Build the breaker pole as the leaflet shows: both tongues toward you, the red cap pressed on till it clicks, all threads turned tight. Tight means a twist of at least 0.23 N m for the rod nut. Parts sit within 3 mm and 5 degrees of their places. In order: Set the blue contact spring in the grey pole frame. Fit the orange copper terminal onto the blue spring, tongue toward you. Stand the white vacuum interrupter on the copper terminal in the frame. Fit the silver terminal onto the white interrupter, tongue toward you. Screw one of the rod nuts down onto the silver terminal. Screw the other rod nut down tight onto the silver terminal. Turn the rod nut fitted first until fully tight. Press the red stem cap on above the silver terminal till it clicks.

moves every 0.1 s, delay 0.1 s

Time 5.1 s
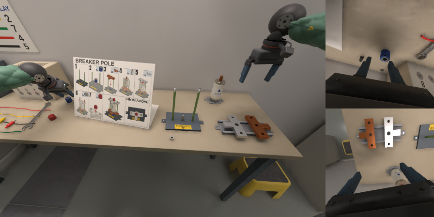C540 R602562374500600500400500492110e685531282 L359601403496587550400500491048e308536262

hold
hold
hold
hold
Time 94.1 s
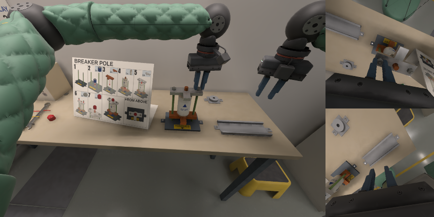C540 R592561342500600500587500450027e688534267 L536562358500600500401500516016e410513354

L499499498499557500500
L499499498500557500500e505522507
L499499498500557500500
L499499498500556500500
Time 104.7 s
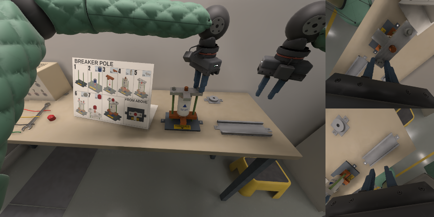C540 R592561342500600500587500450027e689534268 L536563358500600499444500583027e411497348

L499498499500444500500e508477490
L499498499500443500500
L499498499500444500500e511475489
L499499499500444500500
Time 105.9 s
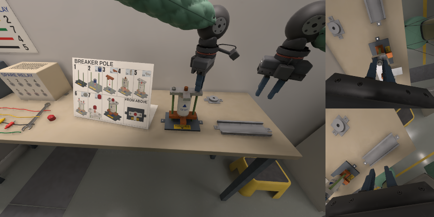C540 R592561343500600500587500450027e688533268 L536563358500600499446500416016e418469332

hold
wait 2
L499498498500519500500
L499498498500538500500e495525518
L499498498500549500500
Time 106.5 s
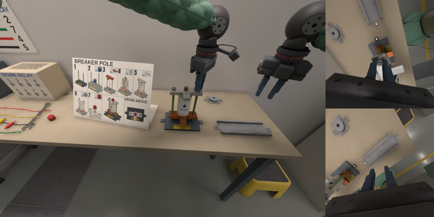C540 R592561343500600500587500450027e688533268 L536563358500600500425500434016e416473335

L499498498500553500500e494533522
L499498499499556499500e495534521
L499498499499555499500
L499498499500555500500e498533518
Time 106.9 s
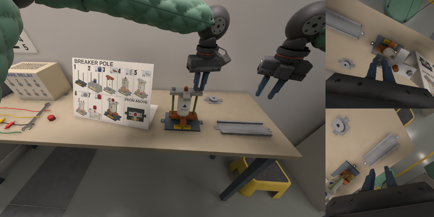C540 R592561342500600500587500450027e688534268 L536563358500600500400500510016e412486343

L499498499500556500500
L500498498500557500500e500531516
L500498498500556499500e501527513
L500498498499556499500
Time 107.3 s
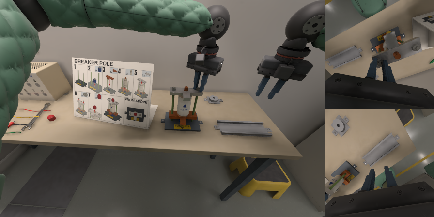C540 R592561342500600500587500450027e688534267 L536563358500600500442500581016e410498348

L499498498499555500500e502530513
L500498498499555500500
L500498498500557500500e504527511
L500498498499555499500
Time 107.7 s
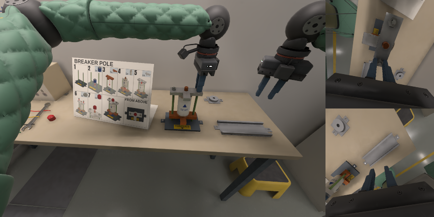C540 R592561342500600500587500450027e688534267 L536563358499600500522500598016e410509353

L500499498499555499500e505525509
L500499498500555499500
L500499498500555500500e505521507
L499499498499555500500
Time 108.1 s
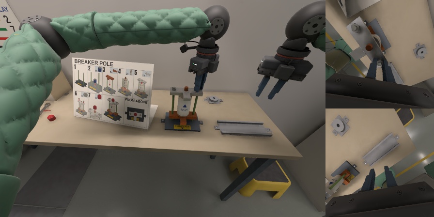C540 R592561342500600500587500450027e689534267 L536563358500600500587500549016e411517355

L500499498499556500500e505523507
L499499498499556500500
L499499498499555499500e506522506
L499499498499555499500
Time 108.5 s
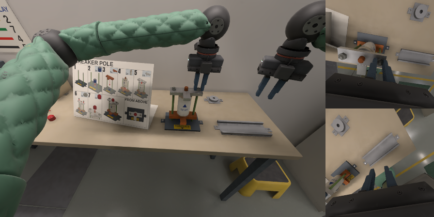C540 R592561342500600500587500450027e688534267 L536563358500600500595500468016e411526358

L499499498500556500500e506520505
L499499498500555500500
L499499498500552500511e505515503
L499499498499537500500
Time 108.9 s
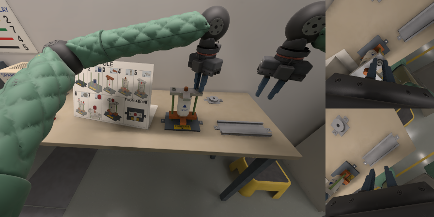C540 R592561342500600500587500450027e688534267 L536563358500600500541500409016e413532359

L499499498499522500500
L499498499500510499500
hold
hold
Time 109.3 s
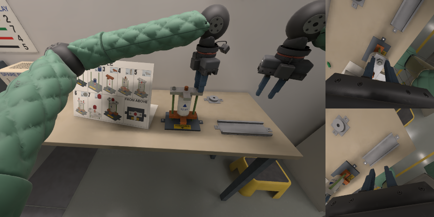C540 R592561342500600500587500450027e688533268 L536562358500600500521500402027e413534359

L500499498
hold
hold
hold
L499498499500481500500
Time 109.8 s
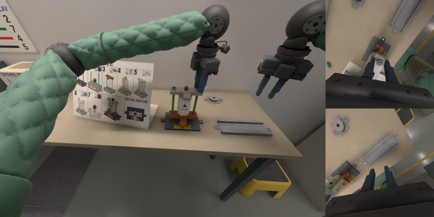C540 R592561342500600500587500450027e688533268 L536563358500600500521500402027e413534359

L499498499500462501500e500490499
L499498499500451501500
L499499499501447500500
L499499499501446500500e500489498
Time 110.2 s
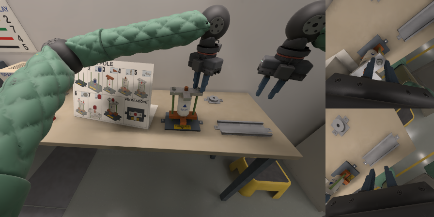C540 R592561342500600500587500450027e688534268 L536563358499600499571500429027e412529359

L499498499500444500500e500484497
L499498499500444500500
L499498499500444500500e500486497
L499499499500444500500
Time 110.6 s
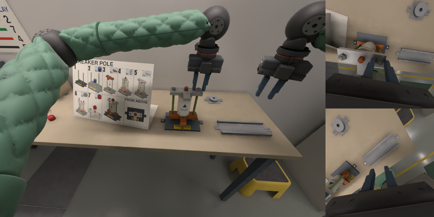C540 R592561342500600500587500450027e689534268 L536563358500600500600500506027e411521357

L499498499501444500500e501484496
L499499499501444500500
L499498498500445500500e502482495
L499498498500445500500
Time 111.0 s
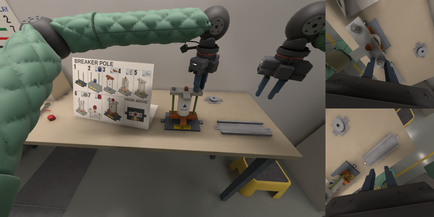C540 R592561342500600500587500450027e689534268 L536563358500600500561500579027e410513354

L499497499500446500500e503483495
L499499499500445500500
L499499499500444500500e504480493
L500498498500444500500
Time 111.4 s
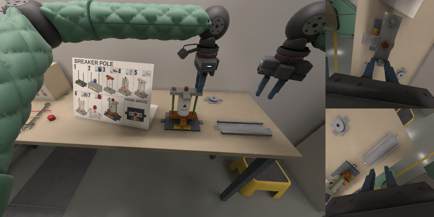C540 R592561342500600500587500450027e689534268 L536563358500600500482500598027e410503351

L499497499500445500500e506478492
L499498499500444500500
L499498499501445500500e507478491
L499499499500445500500e509477490
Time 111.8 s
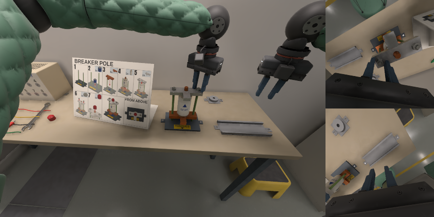C540 R592561342500600500587500450027e688534268 L536563358500600499415500553027e411492346

L499498499500444500500
L499498499500444500500e510475488
L499499499500444500500
L499498499501443500500e513474485
